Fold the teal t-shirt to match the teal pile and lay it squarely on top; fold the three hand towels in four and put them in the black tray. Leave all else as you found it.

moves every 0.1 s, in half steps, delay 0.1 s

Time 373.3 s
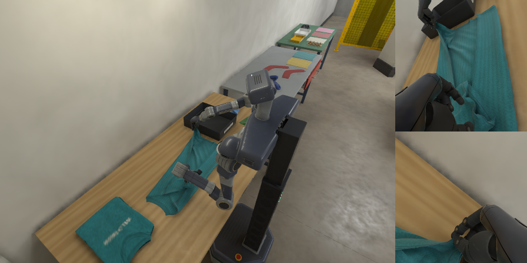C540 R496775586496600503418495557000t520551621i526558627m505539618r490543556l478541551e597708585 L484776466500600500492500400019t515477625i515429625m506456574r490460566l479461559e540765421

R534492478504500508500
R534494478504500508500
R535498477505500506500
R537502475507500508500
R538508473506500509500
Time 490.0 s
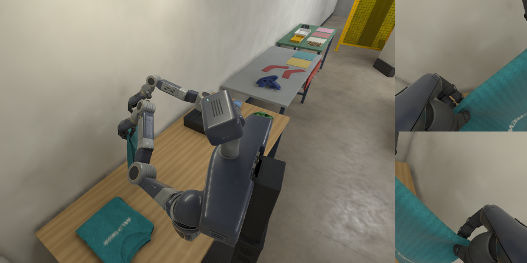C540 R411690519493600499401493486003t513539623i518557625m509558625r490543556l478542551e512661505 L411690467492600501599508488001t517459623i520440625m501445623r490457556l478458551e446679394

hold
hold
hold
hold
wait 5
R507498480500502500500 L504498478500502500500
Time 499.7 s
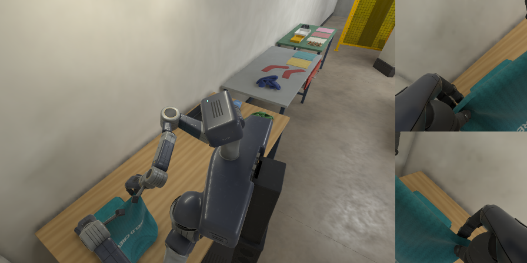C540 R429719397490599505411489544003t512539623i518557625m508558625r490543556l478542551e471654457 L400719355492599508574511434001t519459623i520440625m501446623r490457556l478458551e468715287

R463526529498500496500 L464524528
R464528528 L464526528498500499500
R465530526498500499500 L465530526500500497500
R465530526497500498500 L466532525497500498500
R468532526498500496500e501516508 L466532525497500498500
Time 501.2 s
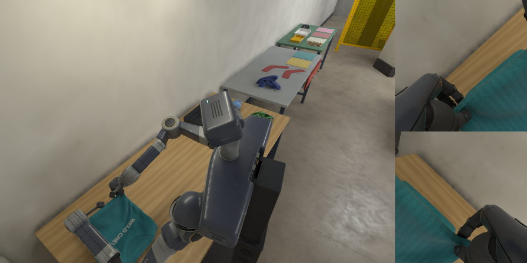C540 R400748417501600500411500545003t512539623i518557625m508558625r490543556l478542551e471673465 L371748374500600500574500433001t519459623i520440625m501446623r490457556l478458551e446714306

R474534521497500498500 L474534521498500499500
R476534519497500498500 L474534521497500500500
R476534519 L476532519498500499500
R476532519500502497500t509537479 L477532517497500498500
R480532517e495520476 L478532516e480486533
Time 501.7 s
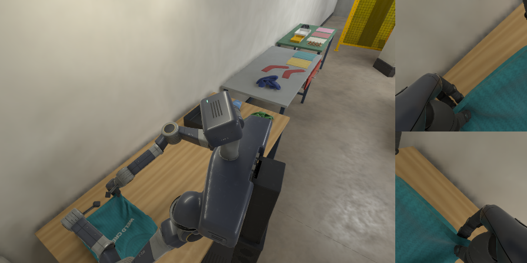C540 R391759423503600498411504545003t512539623i518557625m508557625r490543556l478542551e471681462 L362759380504600498574496433001t519459623i520440625m501446623r490457556l478458551e441713315

R481532516498500499500e497520478 L479530514498500499500
R481530516498500499500e497522475 L481528516498500499500
R484530515498500499500 L484530515
R485528514498500499500 L485528514497500500500
R488528513500500497500 L486526512
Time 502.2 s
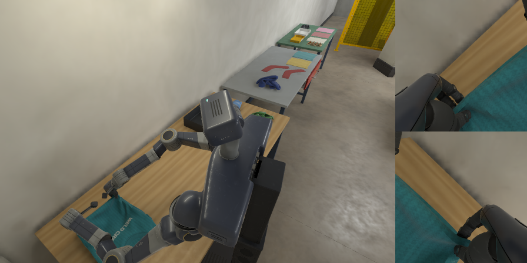C540 R385768427506600497411507545003t512539623i518557625m508557625r490543556l478542551e470687456 L356768384505600496574493433001t519459623i520440625m501446623r490457556l478458551e436710323

R489526512498500499500 L486524512498498499500
R490522510498500499500 L490522510
R494512508 L495510506
L502502501
hold
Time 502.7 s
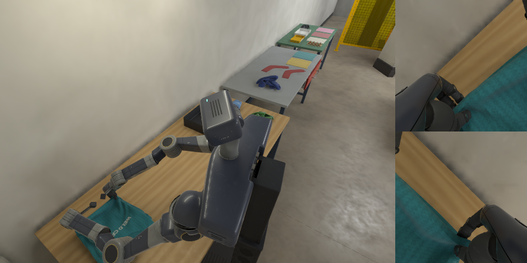C540 R382774429508600496411509544003t512539623i518557625m508557625r490543556l478542551e470692450 L353774387507600495575491434001t519459623i520440625m501446623r490457556l478458551e434709331

hold
hold
hold
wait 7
R503496502e499502502 L503496500e495500504
Re496506505 Le494504501
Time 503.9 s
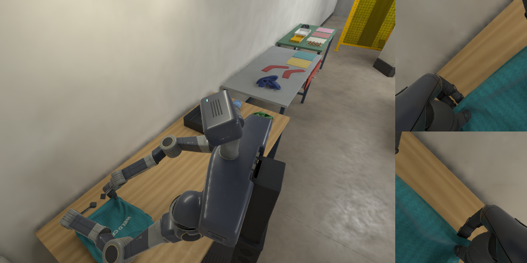C540 R382774429508600496411509544003t512539623i518557625m508557625r490543556l478542551e470692450 L353774387506600495575492434001t519459623i520440625m501446623r490457556l478458551e434709331

Re497510508 L504496501e494512501
R504496501e497512510 L503494502e494516498
Re498514513 Le492520497
Re498516513 Le492522497
Re499518512 Le492524497
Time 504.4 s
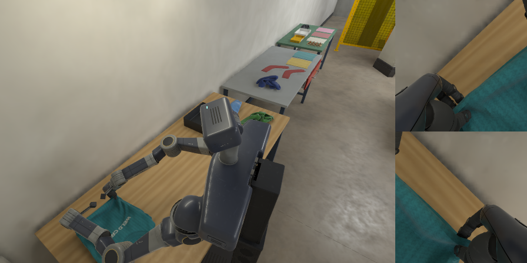C540 R382774429508600496411509544003t512539623i518557625m508557625r490543556l478542551e469694453 L353774387506600495575492434001t519459623i520440625m501446623r490457556l478458551e433714329

Re498518509 L504498498e494522498
R504498501e500516507 L503498500e493518500
R503498502e499514504 Le493514502
Re498512499 L504500501
hold
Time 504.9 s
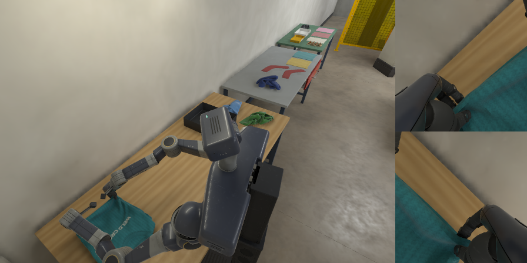C540 R382774430508600496411509545003t512539623i518557625m508557625r490543556l478542551e469698456 L353774387506600495575492434001t519459623i520440625m501446623r490457556l478458551e432720327

R504500501
hold
hold
hold
hold
R499504504 L498504503498502499500
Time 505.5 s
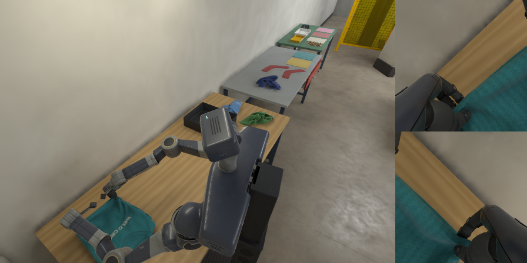C540 R382774430508600496411509545003t512539623i518557625m508557625r490543556l478542551e469699456 L353774387506600495575492434001t519459623i520440625m501446623r490457556l478458551e432720327

R494510508 L492510507
R494512508498500499500 L493512510498500499500
R494514508 L494512508
R494514508498500499500 L494512508498500499500
R496514505500500497500 L494512505
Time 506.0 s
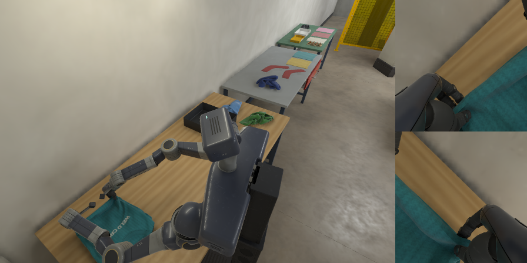C540 R379778431509599495411510544003t512539623i518557625m508557625r490543556l478542551e469701454 L350778388508599493574490434001t519459623i520440625m501446623r490457556l478458551e431719331

R498514506 L496514505497500500500
R499516504498500499500 L499514504496500499500
R502510504 L500508503
L502502501500500500500
hold
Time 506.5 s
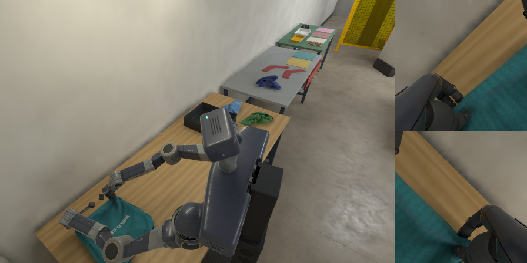C540 R378781432511599494411512544003t512539623i518557625m508558625r490543556l478542551e469704449 L349781389509599491574487434001t519459623i520440625m501446623r490457556l478458551e430718337

hold
R503502502t508534482m497482491 Lt500473486i501517493m504510495
R503502502502500501500t506520492i503488495m497490495r500499504l500499501 L502500501502500501500t500477489i501515494m504508496
R503500502502500504500t505502499i505498499m501499498r500497506l501498506 L502500501503500502500t498483493i501512496m503506497r500501502l500501501
Rt504494501i504503500m503503500r500499505l501498505 L502500501t496498499i501504499m502499500r500504504l501503503
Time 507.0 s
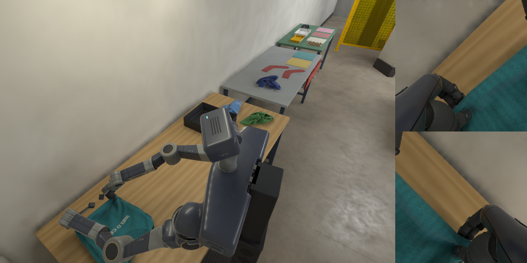C540 R378781432510599495411511544004t512538624i521558625m504558625r490542558l478541552e469704449 L349781389509599492574488433002t521459623i522440625m504445624r490457556l478458551e430718337

R502498501502500504500t502491501i502506500m502505500r500500502 L502498504502500504500t494509501i501498500m502493501r500502508l501502507
R500498503t501492501i502506500m501505500r500500502l500500502 L502498504r500501507
R500496503500500503500t501491500i501506500m501506500r500500502 L502498501503500502500t495512501i500494500m501491501l500500504
R500496503502500504500t501493500m500504500r500500502l500500502 L500496503503500502500t497509500i500496499m500495500r500500502
R500496503504500505500t500493500i500504500m499504500r500500502l500500502 L499494504502500504500t498511500i500494500m500494500l500500501
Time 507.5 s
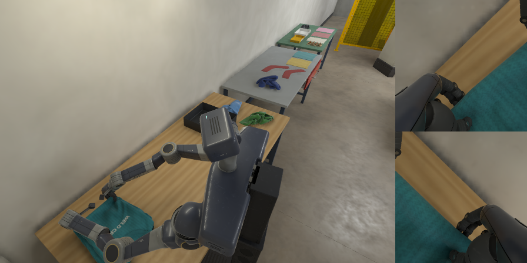C540 R377781433508600496411509545022t515528624i524565625m507565625r490541563l478539557e469704450 L348781390506600494574491433017t515469624i523436626m506436625r490460565l479461558e430719336

R499496504502500507500t500497500i500504500m499504500 L499494504504500505500i500497500m500498500r500500501
R498494506502500507500t499498500i500504500m500504500 L498494503505500506500t500505500i500495500m500495500
R498494506504500508500t500498500i500504500m500504500r500499501 L496494505507500508500t501502500i500496500m500496500
R495492506503500510500t500496500i500504500m500504500 L495494506507500508500t501502500i500495500m500495500
R494492508503500510500i500504500m500504500 L494492508507500508500t501502500i500496500m500496500
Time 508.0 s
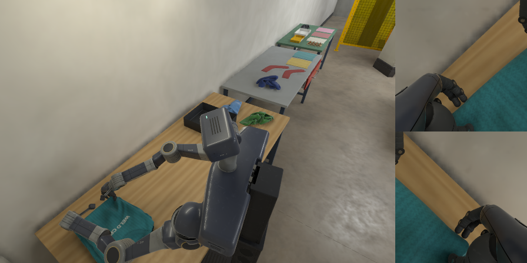C540 R375780434501600500411501545035t515522624i524572625m506572625r490540566l478539559e469704451 L346780391501600499574499433037t514480624i524428625m506428625r490460566l479461559e431721335

R492486511504500511500t500496500i500504500m500504500 L490486510507500508500t501503500i500496500m500496500
R489480512504500511500t500497500i500503500m500504500 L490480510507500508500t500503500i500496500m500496500
R494478508504500508500t500497500i500503500 L494476508505500506500
R500476503t500497500m500502500 L500476503504500505500t500502500i500498500m500498500
R504474501502500501500t500498500 L504474501
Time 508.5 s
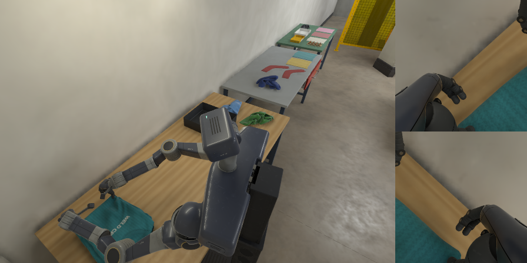C540 R372776436493600503411492544046t515516624i524577625m506578625r490540566l478539559e469702453 L343776393495600505574507433046t515484624i524422625m506422625r490460566l479461559e431721334

R506472499t500498500i500502500m500502500 L506474499t500502500i500498500m500498500
R504472501m500501500e498482503 L503472500
R503472502t500498500m500502500 L503470502t500502500
R503468502t500499500m500501500 L503468502i500499500m500499500
R504470501 L504468501
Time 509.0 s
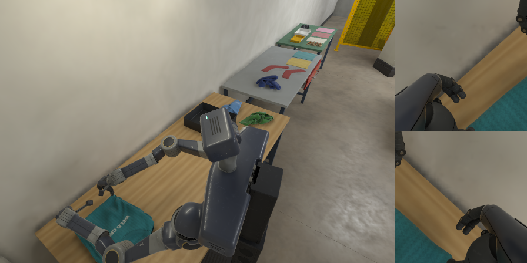C540 R372768436492600504411491545051t515514624i524580625m506580625r490540566l478539559e469697456 L343768393494600506574508433051t515486624i524420625m506420625r490460566l479461559e431720332

R504480501 L504480501
hold
L503498500
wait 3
L504496501
Le496492502
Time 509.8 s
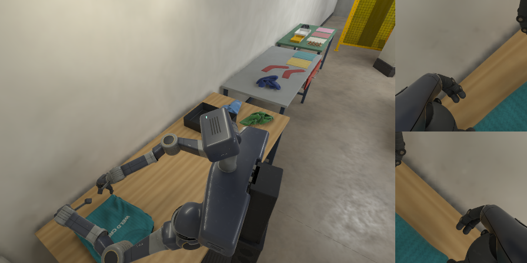C540 R372765436492600504411492544051t515514624i524580625m506580625r490540566l478539559e469695457 L343765393494600506574508433052t515486624i524420625m507420625r490460566l479461559e430719331

hold
hold
hold
R523480500500496500500 L519478492
R541460499500492500500 L537458481498500499500
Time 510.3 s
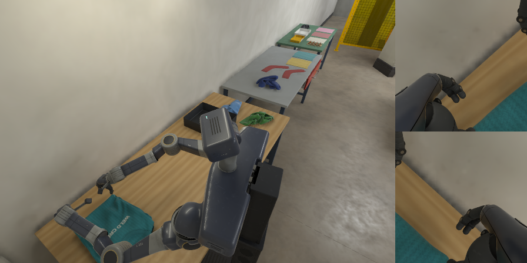C540 R372765436492600504411492544051t515514624i524580625m506580625r490540566l478539559e469695457 L343765393494600506574508433052t515486624i524420625m507420625r490460566l479461559e430718331

R551448499500490500500e519460557 L548446473
R560448497498488499500e521458556 L553442470
R566448500498486496500 L557442468498500499500
R570448498498484496500 L561444466498502496500
R577454498498484496500e536460552 L566448462e519498449
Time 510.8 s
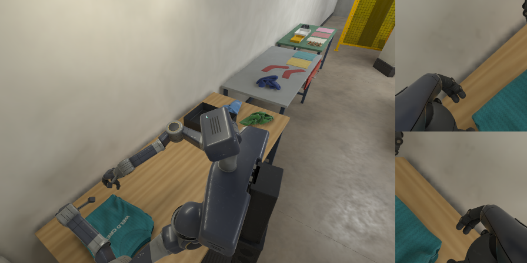C540 R386753435493600503407492535051t515514624i524580625m506580625r490540566l478539559e475685473 L354751386494600505574508433052t515486624i524420625m507420625r490460566l479461559e434719316

R581456499500484497500e540458550 L570448458498502496500e521496446
R587462498500480497500e546466552 L574454456e526498449
R591468496499476494500e548470549 L577458455498502496500
R594472498499474494500e554472548 L581460456498502496500
R596476500500474497500e558474546 L582462454498502496500
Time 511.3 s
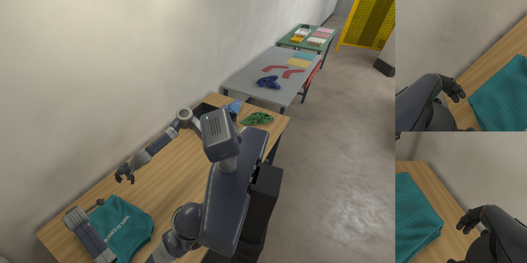C540 R408742434495600501402495518051t515514624i524580625m506580625r490540566l478539559e487674488 L373738374496600503573505432052t515486624i524420625m507420625r490460566l479461559e442719301

R597476498500472497500e562478544 L583466453498502496500
R598478496501472496500e563480540 L582468454498502496500
R597484498501474496500e563482535 L581472456498502496500
R594486498498476496500e565502537 L581476456498502496500
R591488499498478496500e565524540 L577482458498502496500
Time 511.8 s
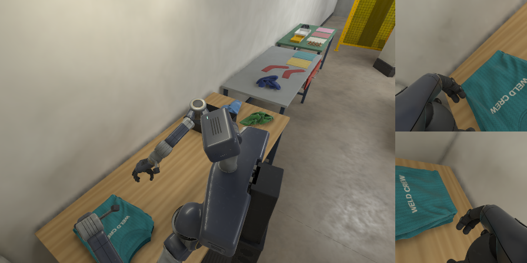C540 R431736434497600501400497495051t515514624i524580625m506580625r490540566l478539559e505668499 L393730362498600502573503431052t515486624i524420625m507420625r490460566l479461559e454721289

R586492500501478496500e559536535 L572486462498502496500
R576496500500480497500e553536525 L565488467
R567498498500484497500e550522523 L556492472500502497500
R541498499 L533496483
L512498494498502499500
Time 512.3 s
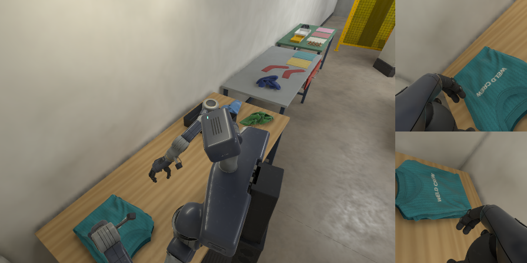C540 R456734433499600500403499474051t515514624i524580625m506580625r490540566l478539559e521675508 L414726350500600500572500430052t515486624i524420625m507420625r490460566l479461559e467723282

hold
R500500500500498500500
R502500501500498500500
hold
R503500500500502500500 L502500497
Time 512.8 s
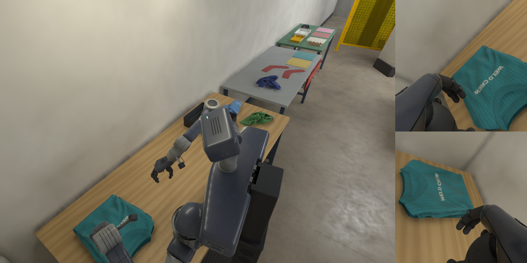C540 R457734433500600500404500473051t515514624i524580625m506580625r490540566l478539559e523675508 L415726349500600499571499430052t515486624i524420625m507420625r490460566l479461559e468723282

R496508492500510500500 L488512489500496500500
R486520485500518500500t500502500i499499500m500499500 L474526481500494500500t500499500
R479528482500524500500t500501500 L468534476500492500500i500501500m500501500
R478530479500526500500t500501500 L465538473500490500500i500501500m499500500
R480534480500528500500m500499500 L462544474502490501500t500495500i500502500m500502500r500500499
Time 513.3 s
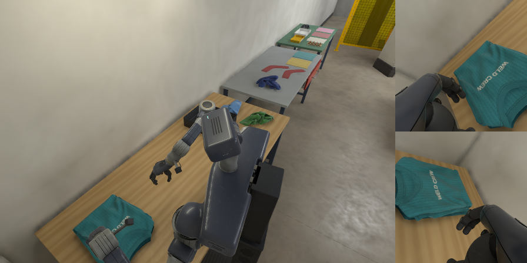C540 R455737431500600500402500482050t515514624i524579625m506580625r490540566l478539559e514677506 L411730346500600499573499432051t515486624i524420625m507420625r490460566l479461559e470726283

R480540480500532500500t500501500e429522464 L464548475502490501500t500498500i500502500m500502500r500499500
R478544479502534501500t500505500i500498500m500498500r500500499 L465550476499488502500t500495500i500503500m500503500
R480546480502534501500t500502500m500498500r500501500 L463554477499488502500t500501500i500502500r500500501
R480548483500534500500t500505499i500497500m500497499r500500499l501500500 L464558481500488500500t500496500i500502500m500502500r500501500
R480552483500536500500t499500500i500499500m500499500r500500501 L468560486500488500500t501500500i501500500m500501500e512520514
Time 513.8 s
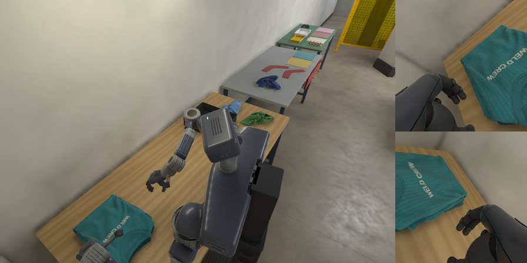C540 R448750424500600500401500515045t515518624i523577625m506578625r490540566l478539559e495684496 L399745339501600500581500441044t515482624i524423625m506423625r490459566l479461559e474734286

R482554484499536502500t500499500 L472560491500488503500t500501500i500501500
R485554486499534502500 L474560495500488503500t500502500
R487556490500528500500e470540457 L477562497499490502500
R487556490500524500500e476536462 L479562502499492502500
R489556492500524500500e481538463 L480562503499494502500i500499500
